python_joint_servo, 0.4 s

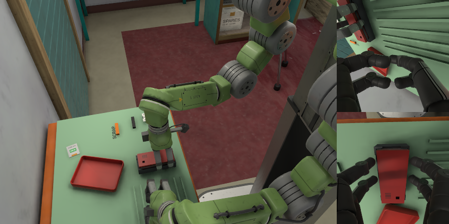R joints -23 -32 61 79 125 143 55, 375 -70 876, -3 0 -100, -4 100 0, 58, tips 19 -37 147, 18 37 146, -18 37 147, -18 -37 146. L joints 11 -18 26 108 88 -130 -46, 429 105 918, 22 -60 -77, 17 80 -58, 0, tips 0 0 147, 18 -11 108, -18 -11 109, -18 11 109. Torso joints 748. Base. Camera 434 463 1664, -11 -67 -73, -98 18 -2
right.servo_j([-0.401, -0.555, 1.072, 1.381, 2.177, 2.490, 0.954])
right.gripper.move(0.058)
right.move_thumb(0.019, -0.037, 0.147)
right.move_index(0.018, 0.037, 0.146)
right.move_middle(-0.018, 0.037, 0.147)
right.move_ring(-0.018, -0.037, 0.146)
left.servo_j([0.196, -0.316, 0.450, 1.879, 1.534, -2.273, -0.798])
left.gripper.move(0.000)
left.move_thumb(0.000, 0.000, 0.147)
left.move_index(0.018, -0.011, 0.108)
left.move_middle(-0.018, -0.011, 0.109)
left.move_ring(-0.018, 0.011, 0.109)
torso.move(0.748)
base.move(0.000, 0.000, 0.000)

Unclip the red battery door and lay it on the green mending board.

right.servo_j([-0.407, -0.568, 1.063, 1.415, 2.184, 2.470, 0.972])
right.move_thumb(0.019, -0.037, 0.146)
right.move_index(0.018, 0.037, 0.147)
left.move_thumb(0.001, 0.000, 0.147)
left.move_ring(-0.018, 0.011, 0.108)
